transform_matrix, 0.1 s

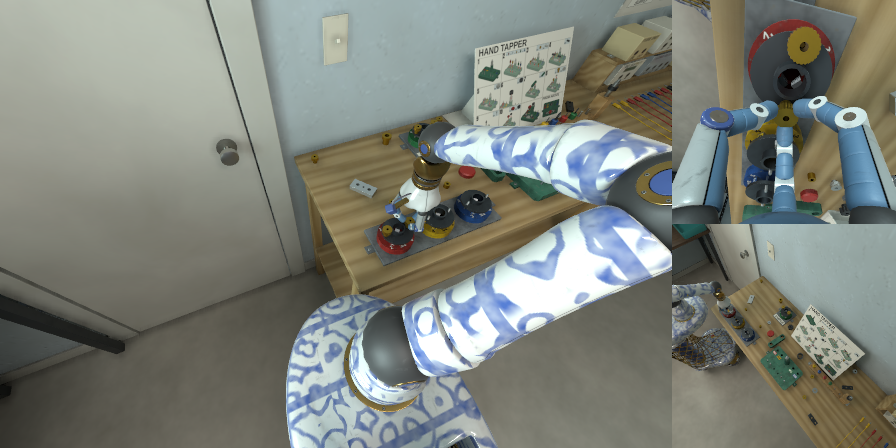R 332 -214 80, 0 -1 -100, 95 -31 1, 18, tips 0 -15 145, 16 10 145, -15 10 145. Base. Head -22 55. Camera 7 124 676, 53 -21 -82, -37 -93 0
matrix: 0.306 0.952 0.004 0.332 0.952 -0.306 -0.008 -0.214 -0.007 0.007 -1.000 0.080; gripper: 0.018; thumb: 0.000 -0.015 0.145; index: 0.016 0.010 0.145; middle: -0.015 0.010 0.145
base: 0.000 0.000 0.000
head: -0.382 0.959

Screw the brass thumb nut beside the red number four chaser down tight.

matrix: 0.723 0.691 0.007 0.331 0.691 -0.723 -0.014 -0.213 -0.005 0.015 -1.000 0.080; gripper: 0.004; thumb: 0.000 -0.003 0.138; index: -0.001 0.000 0.135; middle: 0.003 -0.002 0.135
